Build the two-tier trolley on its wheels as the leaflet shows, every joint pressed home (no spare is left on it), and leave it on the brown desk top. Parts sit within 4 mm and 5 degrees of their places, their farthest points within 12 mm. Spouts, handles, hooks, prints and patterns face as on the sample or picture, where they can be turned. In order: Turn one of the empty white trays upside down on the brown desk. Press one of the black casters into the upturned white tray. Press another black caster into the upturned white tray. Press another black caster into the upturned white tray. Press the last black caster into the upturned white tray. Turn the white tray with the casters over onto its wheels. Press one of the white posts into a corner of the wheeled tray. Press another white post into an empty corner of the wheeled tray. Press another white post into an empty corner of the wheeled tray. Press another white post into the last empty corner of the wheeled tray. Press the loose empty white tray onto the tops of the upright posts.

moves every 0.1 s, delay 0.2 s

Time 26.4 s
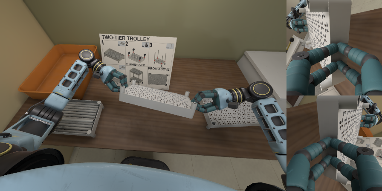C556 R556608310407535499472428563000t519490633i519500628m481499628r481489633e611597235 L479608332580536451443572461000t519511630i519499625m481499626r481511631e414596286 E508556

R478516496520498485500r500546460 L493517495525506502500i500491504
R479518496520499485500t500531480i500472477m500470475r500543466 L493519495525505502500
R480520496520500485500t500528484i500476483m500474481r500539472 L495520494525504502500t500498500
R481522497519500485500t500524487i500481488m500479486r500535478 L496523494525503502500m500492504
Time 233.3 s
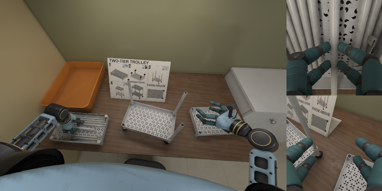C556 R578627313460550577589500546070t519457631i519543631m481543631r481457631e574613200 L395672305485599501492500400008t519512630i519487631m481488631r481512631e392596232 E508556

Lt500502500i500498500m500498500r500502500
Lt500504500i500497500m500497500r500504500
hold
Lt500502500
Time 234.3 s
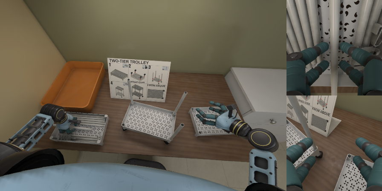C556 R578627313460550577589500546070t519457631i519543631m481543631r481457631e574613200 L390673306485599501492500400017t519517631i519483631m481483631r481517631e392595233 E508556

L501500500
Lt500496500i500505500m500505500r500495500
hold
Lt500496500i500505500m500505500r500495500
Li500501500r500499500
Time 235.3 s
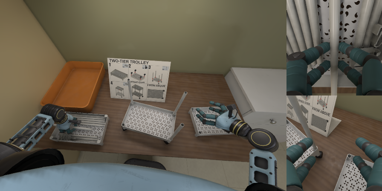C556 R578627313460550577589500546070t519457631i519543631m481543631r481457631e574613200 L390674306485599501492500400010t519513630i519487631m481487631r481513631e392595233 E508556

hold
L500497499
L500492499
L500484499
L501477499
L501472499
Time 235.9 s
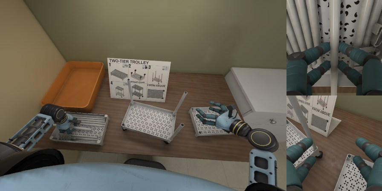C556 R578627313460550577589500546070t519457631i519543631m481543631r481457631e574613200 L390673306485599502492500400008t519512630i519488631m481488630r481512630e392595233 E508556

L501471500
L500477500
L500486500
L500494499
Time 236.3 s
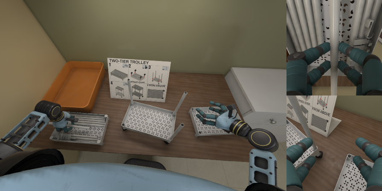C556 R578627313460550577589500546070t519457631i519543631m481543631r481457631e574613200 L390665306485599502492501400008t519512630i519488631m481488630r481512630e390592231 E508556

hold
hold
hold
L502487500
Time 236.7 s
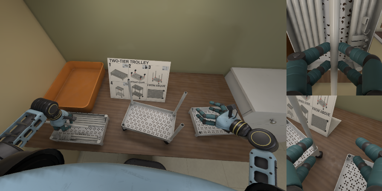C556 R578627313460550577589500546070t519457631i519543631m481543631r481457631e574613200 L390661306485599502492500400008t519512630i519488631m481488630r481512630e389591231 E508556

L506476500499499498500
L517470501497497492500
L528473501495495486500
L537478502493493482500
L541482502492492480500
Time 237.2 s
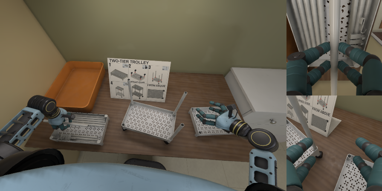C556 R578627313460550577589499546070t519457631i519543631m481543631r481457631e574613200 L391657306486599501493500400008t519512630i519488631m481488630r481512630e389590231 E508556

L543485502492492479500
L544486502493492479500
L544486501493493478500
L544486501494493477500e504506510
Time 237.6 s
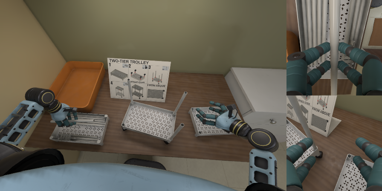C556 R578627313460550577589500546070t519457631i519543631m481543631r481457631e574613200 L405649306509599492501492400008t519512630i519488631m481488630r481512630e390593235 E508556

L544485501495494477500e503505507
L543485501496495477500
L543485500497496476500
L543486500499497476500
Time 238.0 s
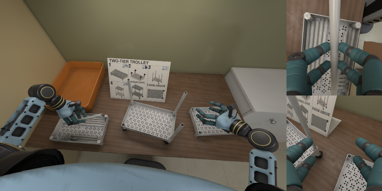C556 R578627313460550577589500546070t519457631i519543631m481543631r481457631e573613200 L420644307534593487506484401008t519512630i519488631m481488630r481512630e392596238 E508556

L542485499500498475500
L541485499502498476500
L539485499503499476500
L538486499505500476500
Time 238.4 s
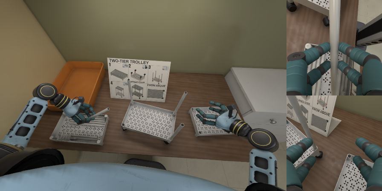C556 R578627313460550577589500546070t519457631i519543631m481543631r481457631e574613200 L434639307557581487505481402008t519512630i519488631m481488630r481512630e396600238 E508556

L537486498505501476500
L537486498506501477500
L537486498506500477500
L537486499506500477500
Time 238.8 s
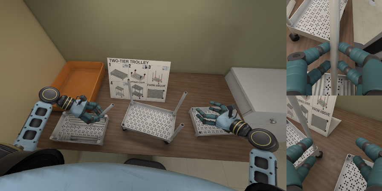C556 R578627313460550577589500546070t519457631i519543631m481543631r481457631e574613200 L446635307575565490501484401008t519512630i519488631m481488630r481512630e402606236 E508556

L537486499505500477500
L537487499505501477500
L536489498505501478500
L534492499505501480500
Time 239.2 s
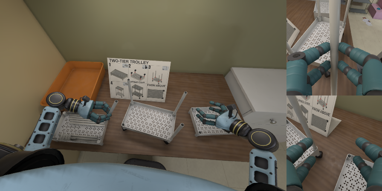C556 R578627313460550577589500546070t519457631i519543631m481543631r481457631e573613200 L460629307591541494497492400008t519512630i519488631m481488630r481512630e410611234 E508556

L527503498504500485500
L519513498503500491500
L510514498501500495500
L505509499
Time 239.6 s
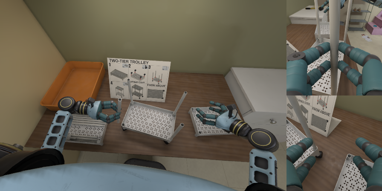C556 R578627313460550577589500546070t519457631i519543631m481543631r481457631e573613200 L472626307598519494494498400008t519512630i519488631m481488630r481512630e418614234 E508556

hold
hold
hold
L499502498501500501500i500520490m500520491r500480491
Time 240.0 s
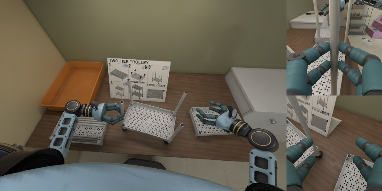C556 R578627313460550577589500546070t519457631i519543631m481543631r481457631e573613200 L475629307599515494494499400008t519512630i519488631m481488630r481512630e421615234 E508556

L498505497t500488496i500521490m500521490r500479490
L498506497501500500500t500488495i500521489
L499506498
L500505499
L500505499
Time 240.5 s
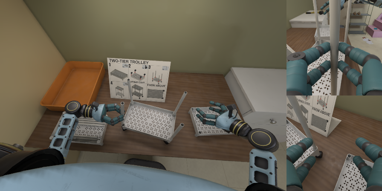C556 R578627313460550577589500546070t519457631i519543631m481543631r481457631e573613200 L474631306599515494494500400008t519512630i519488631m481488631r481512630e421615233 E508556

L500505499
L500504499
L500503499
L501502499
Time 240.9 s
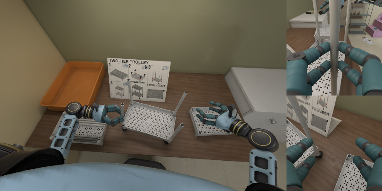C556 R578627313460550577589500546070t519457631i519543631m481543631r481457631e573613200 L474633306599515494494500400008t519512630i519488630m481488630r481512630e421615233 E508556

L500502499
L500502499500500499500
L497502500500500496500
L493502500500500494500
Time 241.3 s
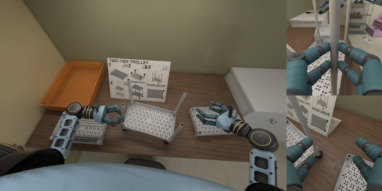C556 R578627313460550577589500546070t519457631i519543631m481543631r481457631e573613200 L475634306599515494494500400008t519512630i519488630m481488630r481512630e421615233 E508556

L491502500499500492500
L490503500499500491500
L491503500499500492500
L493504500500500494500
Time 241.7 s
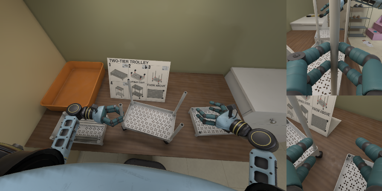C556 R578627313460550577589500546070t519457631i519543631m481543631r481457631e573613200 L473634306599509494494501400008t519512630i519488630m481488630r481512630e422616234 E508556

L495504500
hold
hold
hold
